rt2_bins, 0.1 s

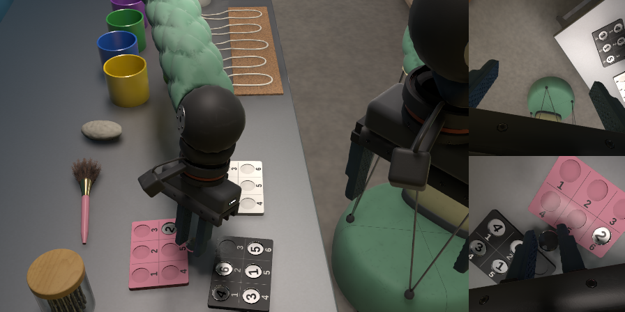R 887 -36 903, 26 3 -96, 16 -99 1, 25. L 831 240 1145, 0 0 -100, 0 -100 0, 110. Camera 1169 360 1516, -50 -54 -67, -73 68 0

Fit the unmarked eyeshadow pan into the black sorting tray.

0 118 132 126 128 128 128 208 128 128 128 128 128 128 0
